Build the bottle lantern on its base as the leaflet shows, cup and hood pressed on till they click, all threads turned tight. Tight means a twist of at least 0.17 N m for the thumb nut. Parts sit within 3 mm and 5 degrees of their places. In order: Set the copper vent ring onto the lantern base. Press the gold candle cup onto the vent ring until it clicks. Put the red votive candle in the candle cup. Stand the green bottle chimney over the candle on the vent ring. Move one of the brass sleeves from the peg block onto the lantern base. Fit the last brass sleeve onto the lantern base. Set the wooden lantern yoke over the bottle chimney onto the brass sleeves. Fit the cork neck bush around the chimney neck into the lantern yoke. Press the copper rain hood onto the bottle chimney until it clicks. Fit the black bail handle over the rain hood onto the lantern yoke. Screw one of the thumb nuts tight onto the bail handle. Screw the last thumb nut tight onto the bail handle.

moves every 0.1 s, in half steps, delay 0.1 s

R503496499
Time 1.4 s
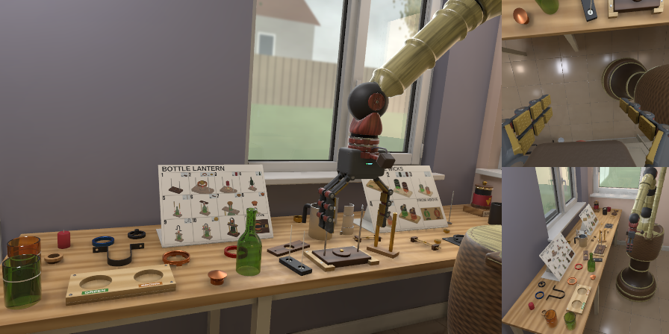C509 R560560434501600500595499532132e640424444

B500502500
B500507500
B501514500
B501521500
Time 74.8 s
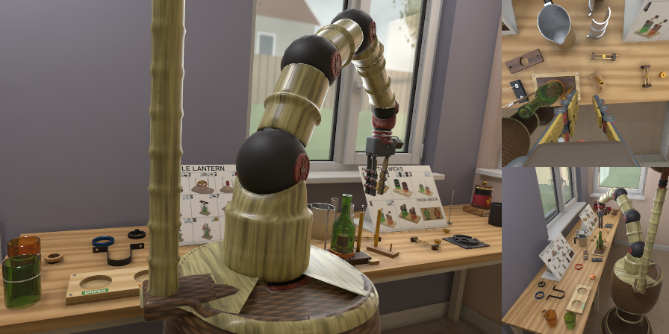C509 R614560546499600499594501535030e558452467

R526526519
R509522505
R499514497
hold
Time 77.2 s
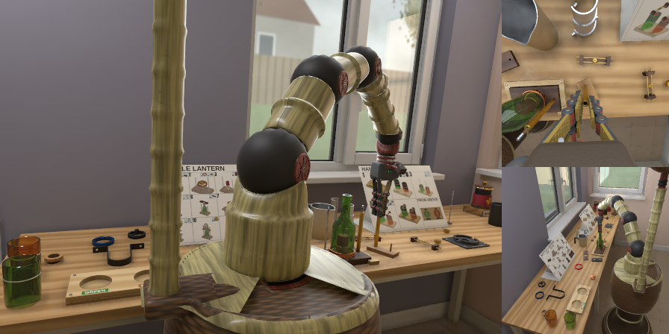C509 R621581553500600500594500535012e565468476

hold
hold
hold
hold
R497476496
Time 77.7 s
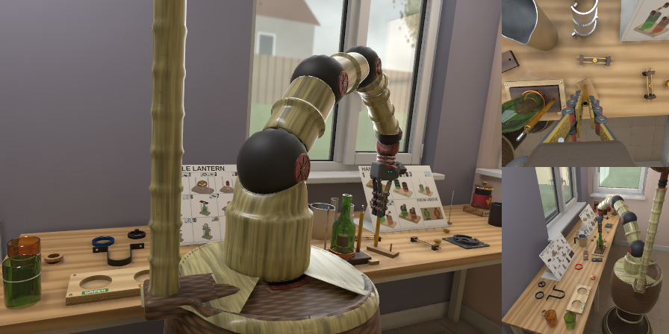C509 R621581553500600500594500535011e565468476

R497452496
R498416499
R499394497
R497376498
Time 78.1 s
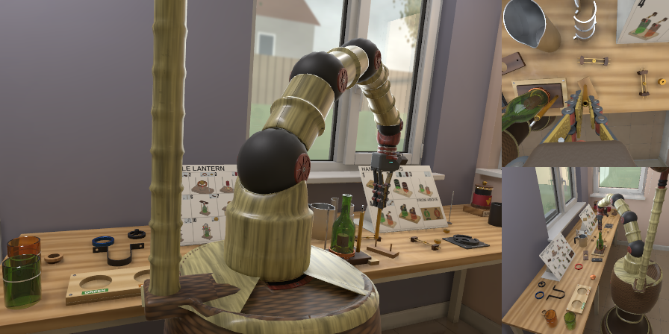C509 R621570553500600500594500535011e563464474

R492370493
R477372485
R461376476
R441388467
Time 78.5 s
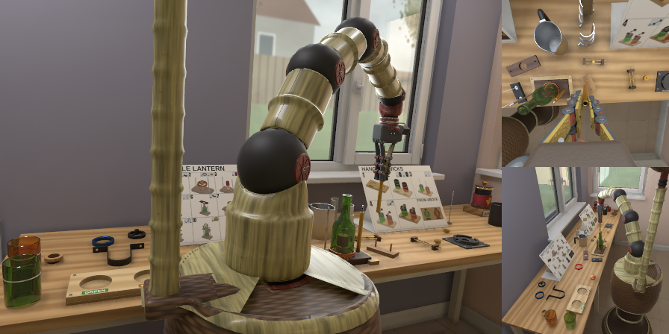C509 R617542550500600500594500535011e557449467

R424402455
R408424447
R398440441
R393456438
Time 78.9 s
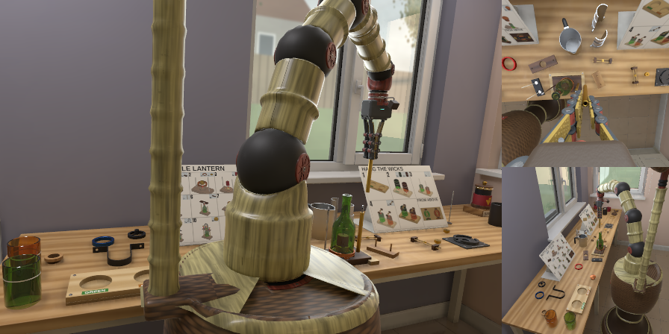C509 R602527542501600501594499535011e547437458

R390464434499500502500
R388474433
R387480435
R394500439
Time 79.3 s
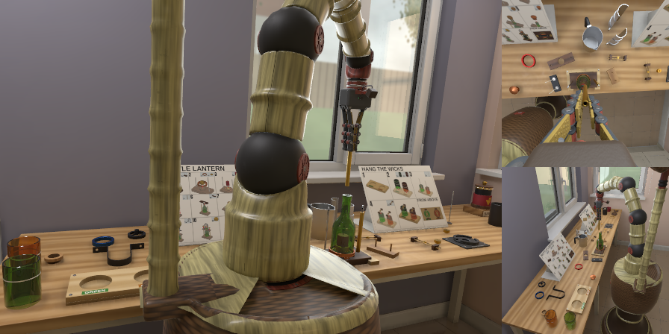C509 R580521529501600501594499535011e533425442

R408522447
R442550465
R475560484
R496552495
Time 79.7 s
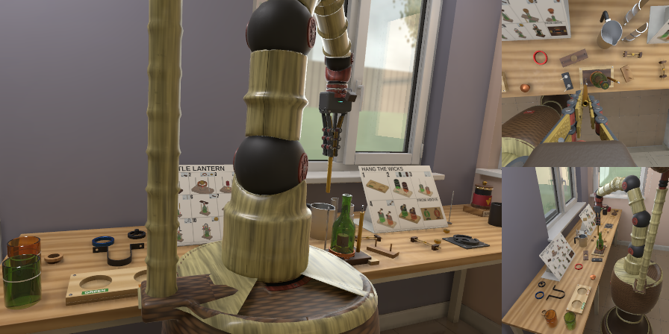C509 R564527520501600500594499535011e524420432

R501530498
R500510496
hold
hold
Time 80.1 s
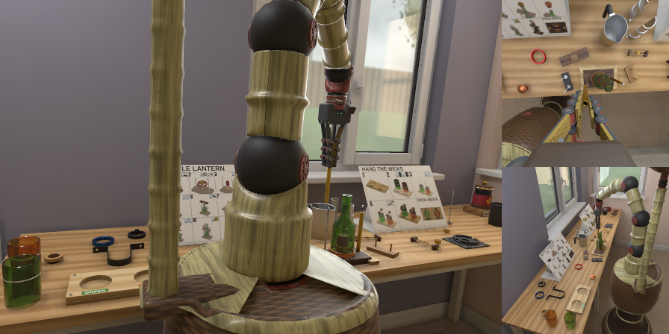C509 R564534521500600500594500535011e525422434

hold
hold
R501500498
R504502497
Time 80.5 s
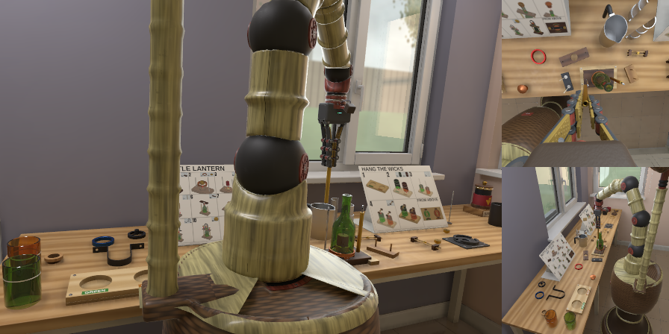C509 R564534521500600500594500535011e525422434

R505502496
R505502496
R504502497
R504504497
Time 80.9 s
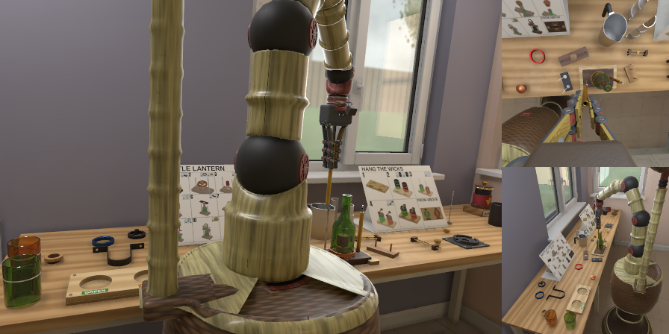C509 R565535520500600500594500535011e525422435

R504502497
R504504497
R502504497
R500506496
